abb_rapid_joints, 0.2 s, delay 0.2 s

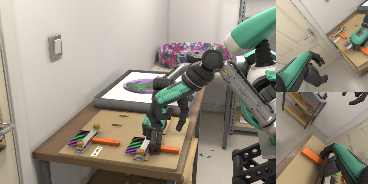R joints 110 -8 -93 72 100 -50 -13, 447 275 30, 7 1 -100, -1 100 1, 19, tips 15 30 124, 23 64 125, 6 64 125, -10 43 56, -22 42 51. L joints 147 106 -86 110 92 -100 4, 369 500 219, 0 0 -100, -100 0 0, 36, tips 15 -21 124, 24 -73 125, 6 -73 125, -10 -40 66, -22 -39 59. Torso joints 152. Base. Camera 243 1273 577, 25 -91 -32, -96 -26 0
T_ROB_R: MoveAbsJ [109.9,-8.4,-93.4,72.2,100.2,-50.2,-12.8], vmax, fine, tool0;
T_ROB_R: g_MoveTo 18.9;
T_ROB_R: Set_thumb [15.1,30.4,124.0];
T_ROB_R: Set_index [23.4,64.2,125.3];
T_ROB_R: Set_middle [5.7,64.3,125.3];
T_ROB_R: Set_ring [-9.8,43.0,56.1];
T_ROB_R: Set_little [-21.9,42.3,50.9];
T_ROB_L: MoveAbsJ [146.8,106.3,-85.6,110.3,92.2,-99.8,4.1], vmax, fine, tool0;
T_ROB_L: g_MoveTo 36.2;
T_ROB_L: Set_thumb [14.7,-21.3,124.2];
T_ROB_L: Set_index [23.8,-72.5,125.2];
T_ROB_L: Set_middle [6.0,-72.6,125.4];
T_ROB_L: Set_ring [-9.5,-39.8,65.6];
T_ROB_L: Set_little [-21.6,-39.3,59.5];
Set_torso [152.3];
Set_base [0.0,0.0,0.0];

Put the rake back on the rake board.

T_ROB_R: MoveAbsJ [111.0,-8.4,-92.2,72.0,100.7,-51.6,-12.7], vmax, fine, tool0;
T_ROB_R: g_MoveTo 24.4;
T_ROB_R: Set_thumb [15.1,28.4,124.3];
T_ROB_R: Set_index [22.4,66.8,125.3];
T_ROB_R: Set_middle [6.0,66.9,125.5];
T_ROB_R: Set_ring [-10.0,42.8,56.0];
T_ROB_R: Set_little [-21.6,42.3,50.8];
T_ROB_L: Set_thumb [14.5,-21.2,124.2];
T_ROB_L: Set_middle [5.9,-72.7,125.4];
T_ROB_L: Set_ring [-9.6,-40.7,65.0];
T_ROB_L: Set_little [-21.4,-39.3,59.6];
